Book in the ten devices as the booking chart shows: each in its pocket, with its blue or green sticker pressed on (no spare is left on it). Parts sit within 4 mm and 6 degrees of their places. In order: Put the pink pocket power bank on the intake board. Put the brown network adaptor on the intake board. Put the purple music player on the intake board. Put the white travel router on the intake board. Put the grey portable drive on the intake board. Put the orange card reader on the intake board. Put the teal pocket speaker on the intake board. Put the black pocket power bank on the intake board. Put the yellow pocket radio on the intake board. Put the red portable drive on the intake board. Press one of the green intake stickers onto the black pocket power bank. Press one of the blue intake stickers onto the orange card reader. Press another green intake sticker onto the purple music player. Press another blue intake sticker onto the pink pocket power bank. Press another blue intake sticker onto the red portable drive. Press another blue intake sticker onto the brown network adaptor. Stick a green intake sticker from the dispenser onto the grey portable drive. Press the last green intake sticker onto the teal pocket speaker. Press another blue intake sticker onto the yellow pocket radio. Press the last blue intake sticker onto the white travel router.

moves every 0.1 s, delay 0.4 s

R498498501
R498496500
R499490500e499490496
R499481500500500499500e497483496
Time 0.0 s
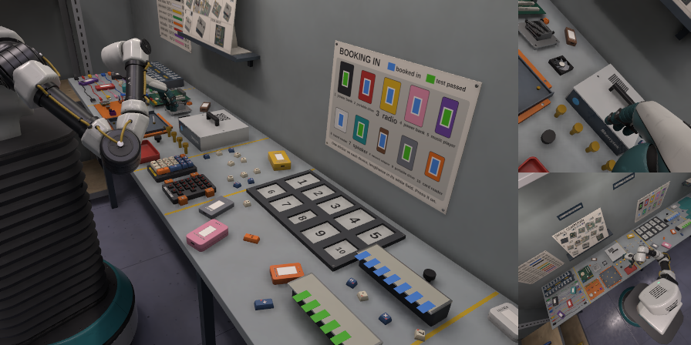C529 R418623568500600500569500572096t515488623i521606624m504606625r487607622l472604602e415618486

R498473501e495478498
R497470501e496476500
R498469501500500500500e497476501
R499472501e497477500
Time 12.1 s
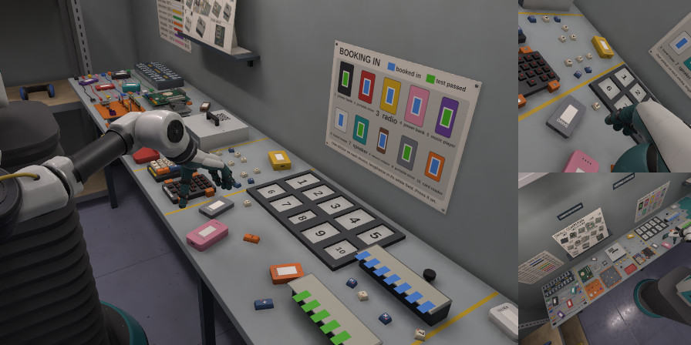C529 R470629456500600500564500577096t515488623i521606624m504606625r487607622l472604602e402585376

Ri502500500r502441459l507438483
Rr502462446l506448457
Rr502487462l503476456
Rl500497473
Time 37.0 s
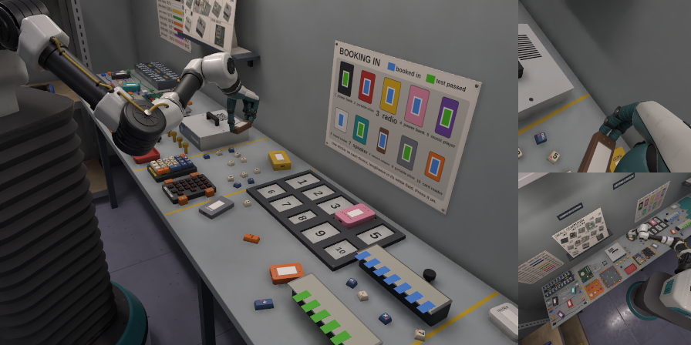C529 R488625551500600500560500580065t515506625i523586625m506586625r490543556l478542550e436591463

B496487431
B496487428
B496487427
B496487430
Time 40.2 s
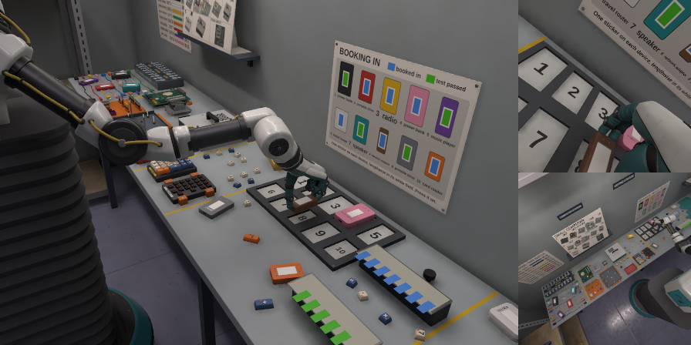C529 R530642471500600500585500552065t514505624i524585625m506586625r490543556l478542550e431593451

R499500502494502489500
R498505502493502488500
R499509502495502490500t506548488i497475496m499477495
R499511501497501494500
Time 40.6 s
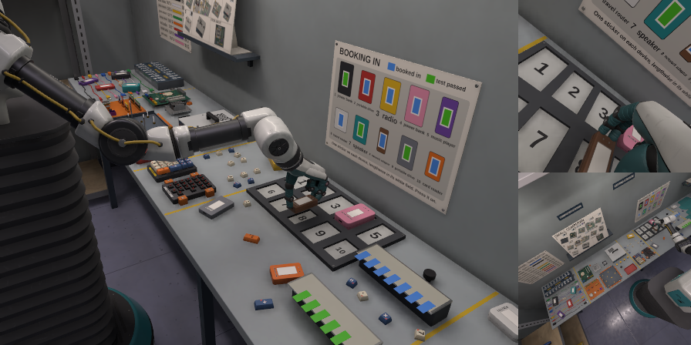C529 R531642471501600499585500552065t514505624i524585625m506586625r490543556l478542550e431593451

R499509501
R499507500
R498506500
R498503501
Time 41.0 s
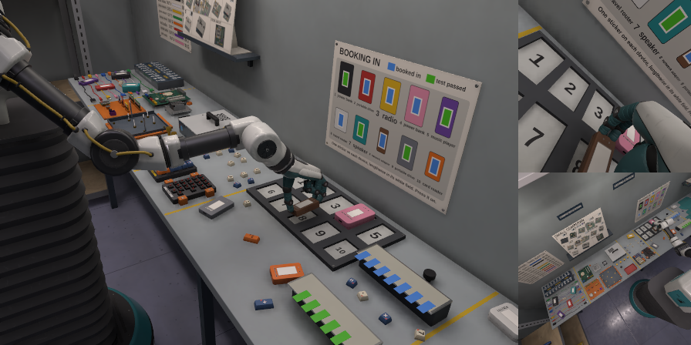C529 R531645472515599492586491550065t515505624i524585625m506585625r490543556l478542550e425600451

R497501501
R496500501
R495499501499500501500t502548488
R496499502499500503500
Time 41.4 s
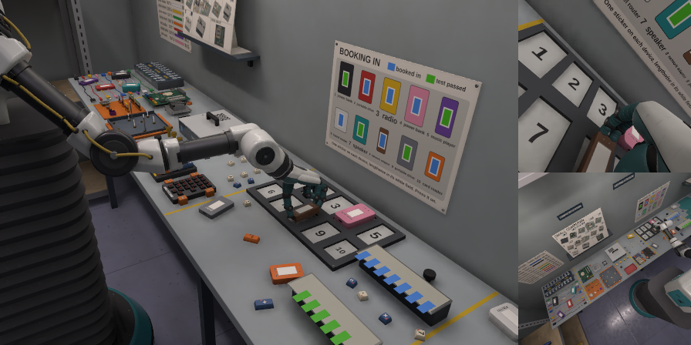C529 R531649472516598491586490550065t517505624i523585625m506585625r490543556l478542550e424601452

R498499502498500504500
R500499501499501505500
R501500501500501506500
R501500499504500507500
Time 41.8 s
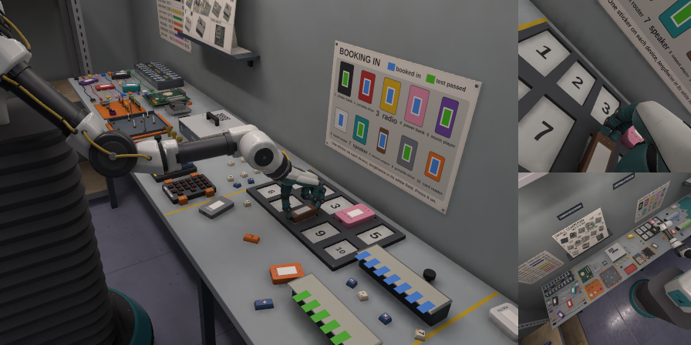C529 R530650472515598490586492550065t516505624i523585625m506585625r490543556l478542550e424601452

R501500498507500506500
R501499496508500505500
R501500497507500504500
R500499498504500502500
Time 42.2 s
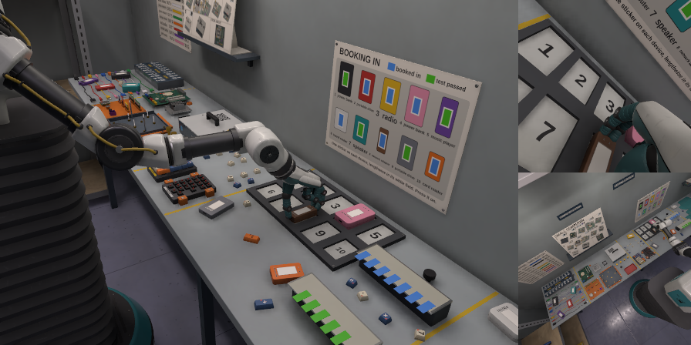C529 R530650472508599490587499550065t515505624i523585625m506585625r490543556l478542550e427598455

hold
hold
Rt501537494i499481498m500483497
Rt500513500i500493500m500494500
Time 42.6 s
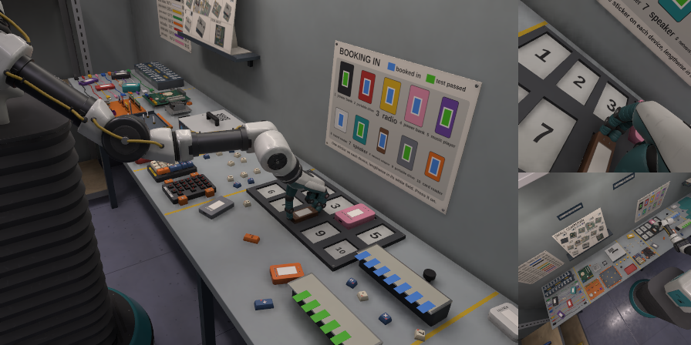C529 R531651471500600500587500550065t515505624i523585625m506586625r490543556l478542550e431593454

Rt500499500i500501500m500501500
Rt500497500i500503500m500503500
Rt500496500i500505500m500505500
Rt501485498i500517499m500517499r500498504l501499504
Rt500485498i500517499m500518500l500499503
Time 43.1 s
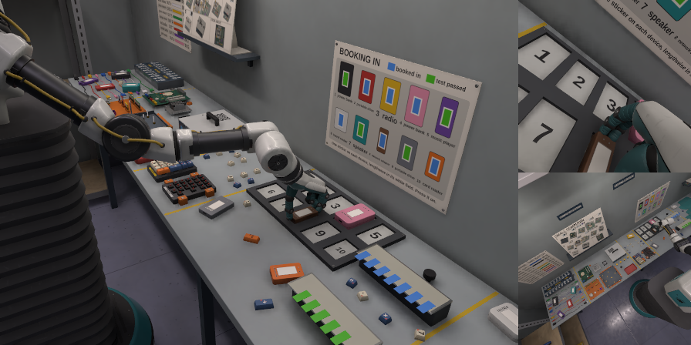C529 R531651471500600500587500550067t515504624i523586625m506586626r490543556l478542550e432592454

Rt500491499i500510499m500511499r500498507l501498506
Rm500502500r500500504l500499502
Rt500502501r500500504l500500502
Rr500500502l500500502
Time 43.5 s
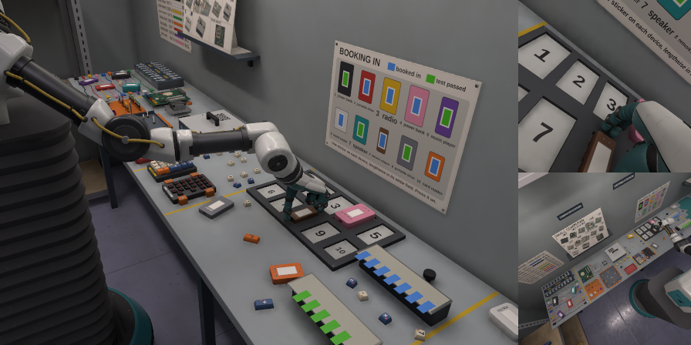C529 R531651471500600500587500550090t515494624i524598625m506598626r490542558l478541552e432593454

Rr500500502
R498495501r500500502
R498483501500499500500l501500502
R498469502r500499501
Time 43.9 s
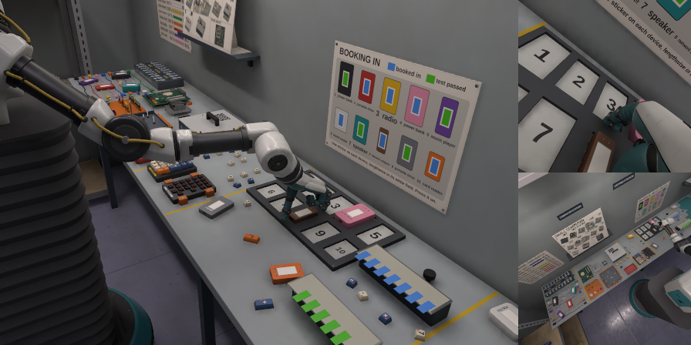C529 R531651471500600500587500550096t515489623i523603625m506604625r490541563l478540556e432593454

R495460510500501500500
R491461522500504500500l500499501
R486473538500508500500
R483485549500511500500
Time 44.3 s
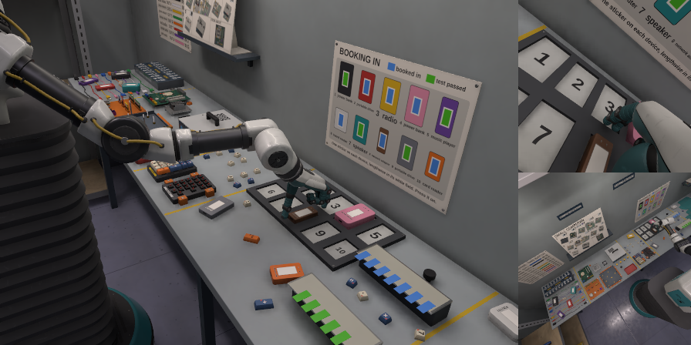C529 R531648471500600500586500551096t515489624i523603625m506604625r490541566l479540559e431593453

R481495555500513501500
R481497556500514500500
R481498557500514500500
R481498557500514500500
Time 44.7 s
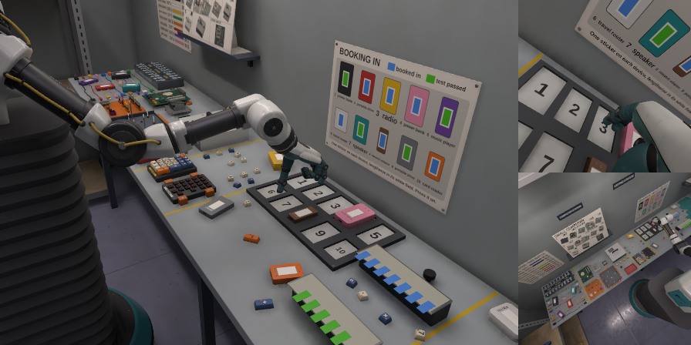C529 R528635482501600500590499544096t515489624i523603625m506604625r490540566l479539560e429596455

R481498556500514500500
R481499555500513500500
R484498548500511500500
R487498539500509500500
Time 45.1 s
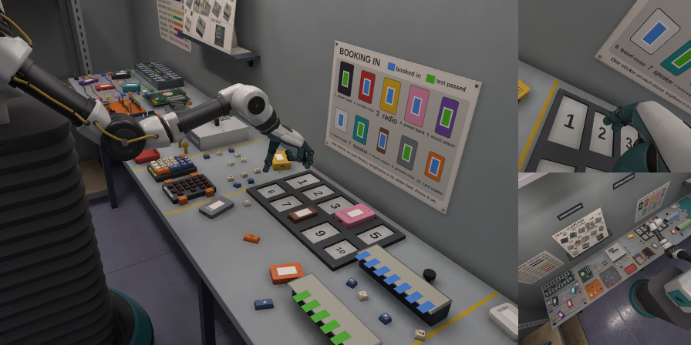C529 R520635504500600500597500526096t515489624i523603625m506604625r490540566l478539560e422600472

R492498522500506499500
hold
hold
R499498500
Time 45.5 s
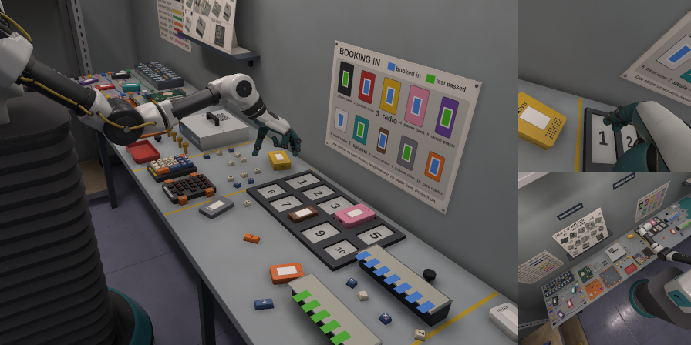C529 R513635524500600500600500509096t515489624i523603625m506604625r490540566l478539560e417598489

hold
B500502502
B501507507
B503514515
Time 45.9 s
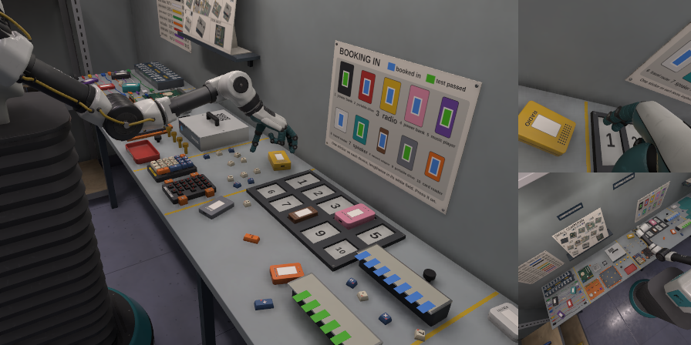C529 R512635528501600500600499505096t515489624i523603625m506604625r490540566l478539560e415597493

R498498502499500500500 B505522523
B506530531
B507536538
B508542545
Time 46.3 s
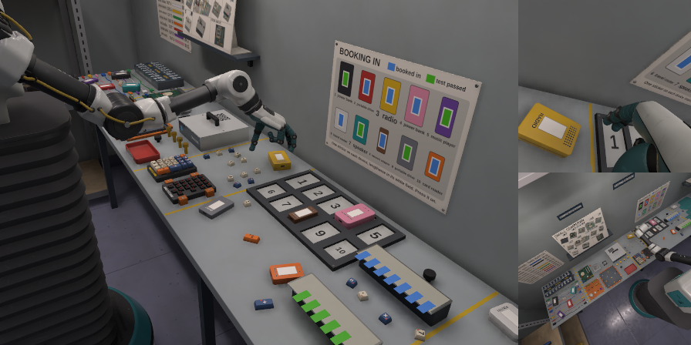C529 R511635532500600501600500507096t515489624i523603625m506604625r490540566l478539560e415597495

B509549552
B510554557
B511559562
B511562566
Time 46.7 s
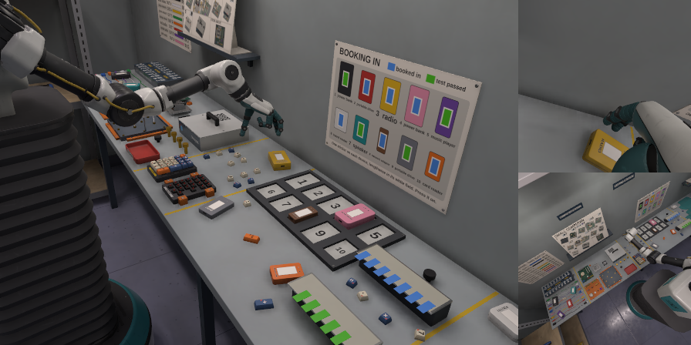C529 R501635563500600500599500517096t515489624i523603625m506604625r490540566l478539560e410596514

B511566570
B511568572
B511569573
B511571575
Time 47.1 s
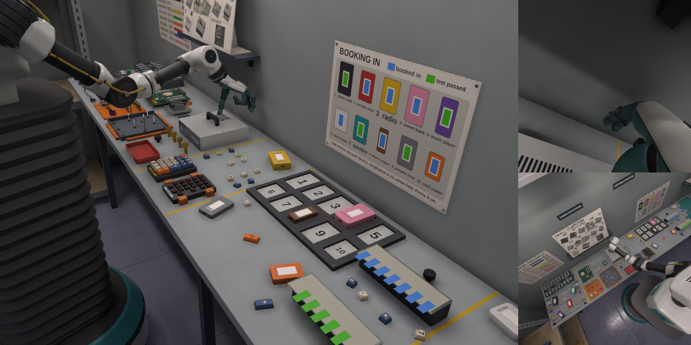C529 R477635613500600500594500534096t515489624i523603625m506604625r490540566l478539560e396597547

R498498499 B511570574
B511569573
B511567571
B511564568
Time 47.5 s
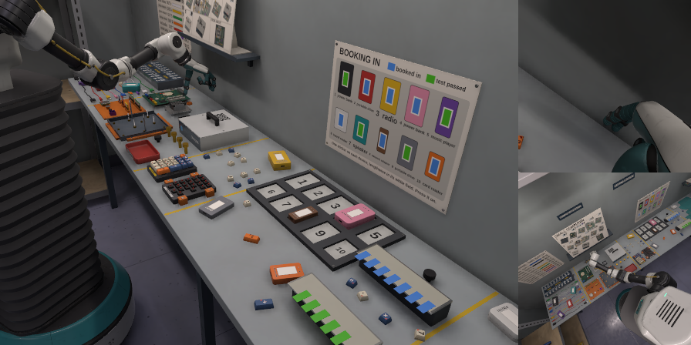C529 R434635668500600500584500554096t515489624i523603625m506604625r490540566l478539560e371597585

B510562566
B509557560
B509552555
B509546549
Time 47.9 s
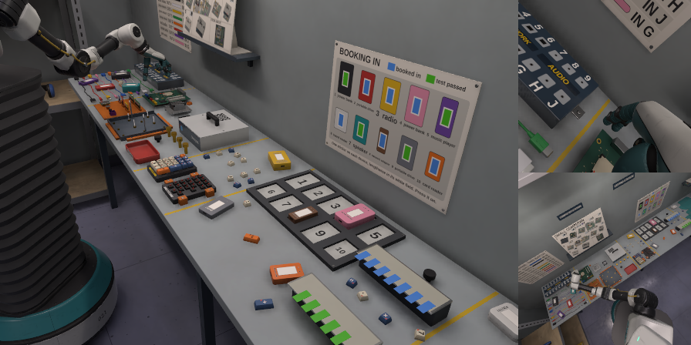C529 R381635712500600500570500571096t515489624i523603625m506604625r490540566l478539560e337597617

B508540543
B507534536
B505526528
B504519521
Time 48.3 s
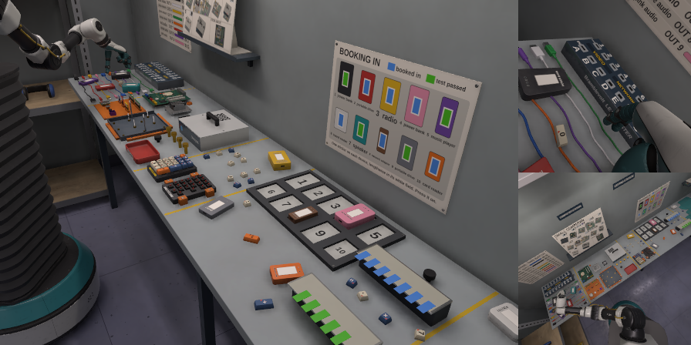C529 R331635738501600500556500583096t515489624i523603625m506604625r490540566l478539560e304597638

B502512513
B501505505
hold
hold
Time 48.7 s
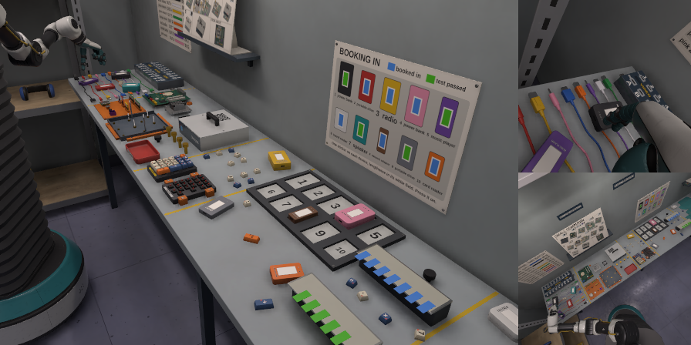C529 R301635749501600500548500588096t515489624i523603625m506604625r490540566l478539560e282597648

hold
hold
hold
hold
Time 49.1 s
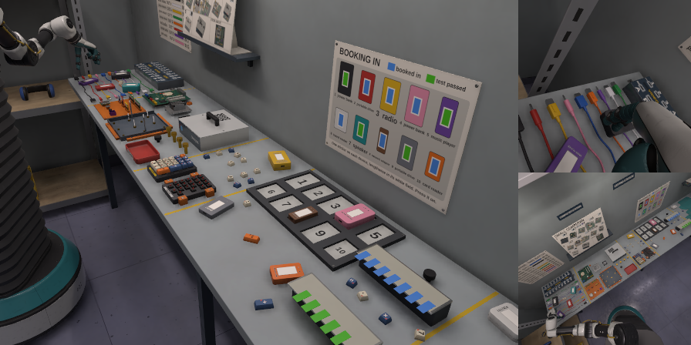C529 R297635751500600500546500589096t515489624i523603625m506604625r490540566l478539560e277597649

hold
hold
R492511500500504500500i500501500m500501500
R486523502500507500500
